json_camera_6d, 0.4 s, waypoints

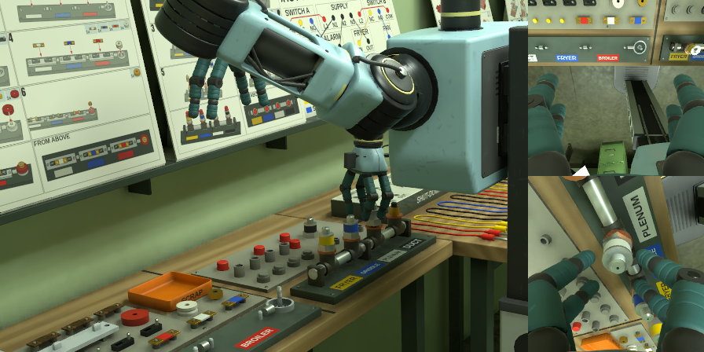R 208 71 1808, -2 98 19, 47 17 -86, 40, tips 18 -28 131, 19 28 131, -19 27 131, -19 -27 131. L -56 -116 1415, 6 97 23, 60 -21 77, 112, tips 19 66 131, 19 -66 131, -19 -66 131, -19 66 131. Base. Camera 597, -5 -97 -23
{"right": {"position": [0.208, 0.071, 1.808], "rotation": [0.881, -0.072, 0.467, 0.472, 0.174, -0.864], "gripper": 0.040, "thumb": [0.018, -0.028, 0.131], "index": [0.019, 0.028, 0.131], "middle": [-0.019, 0.027, 0.131], "ring": [-0.019, -0.027, 0.131]}, "left": {"position": [-0.056, -0.116, 1.415], "rotation": [-0.796, -0.095, 0.598, 0.603, -0.215, 0.768], "gripper": 0.112, "thumb": [0.019, 0.066, 0.131], "index": [0.019, -0.066, 0.131], "middle": [-0.019, -0.066, 0.131], "ring": [-0.019, 0.066, 0.131]}, "base": [0.000, 0.000, 0.000]}

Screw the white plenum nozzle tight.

{"right": {"position": [0.223, 0.072, 1.800], "rotation": [0.049, -0.146, 0.988, 0.997, -0.044, -0.056], "gripper": 0.040, "thumb": [0.018, -0.028, 0.131], "index": [0.019, 0.028, 0.131], "middle": [-0.019, 0.027, 0.131], "ring": [-0.019, -0.027, 0.131]}, "left": {"position": [-0.056, -0.116, 1.415], "rotation": [-0.796, -0.096, 0.598, 0.603, -0.215, 0.768], "gripper": 0.112, "thumb": [0.019, 0.066, 0.131], "index": [0.019, -0.066, 0.131], "middle": [-0.019, -0.066, 0.131], "ring": [-0.019, 0.066, 0.131]}, "base": [0.000, 0.000, 0.000]}
